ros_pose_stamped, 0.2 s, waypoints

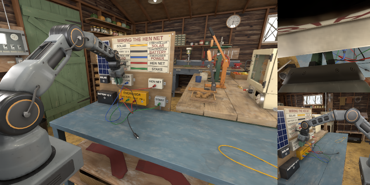R 686 65 189, 33 0 -94, 0 -100 0, 14. Base. Camera -89 -457 375, 87 41 -28, 43 -90 -1
pose: {position: {x: 0.6857, y: 0.0653, z: 0.1893}, orientation: {x: 0.986, y: -0.001, z: 0.167, w: 0.002}}
gripper: {position: 0.0136}
base: {forward: 0.0000, left: 0.0000, turn_left: 0.000}

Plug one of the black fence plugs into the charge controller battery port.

pose: {position: {x: 0.6849, y: 0.0653, z: 0.1894}, orientation: {x: 0.986, y: -0.002, z: 0.168, w: 0.003}}
gripper: {position: 0.0256}
base: {forward: 0.0001, left: 0.0000, turn_left: 0.000}
